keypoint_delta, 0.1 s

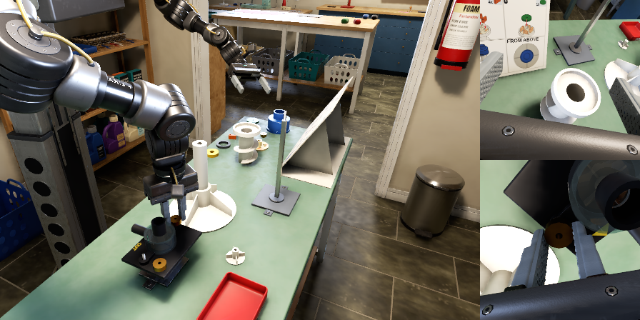R -142 508 591, 0 100 0, -83 0 -56, 26. L 62 371 1140, 42 41 -81, -84 -17 -52, 110. Base. Camera 1356, 1 51 86, 100 -2 0

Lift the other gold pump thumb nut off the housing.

R500497501491501493508501503 L500500500 B500500500
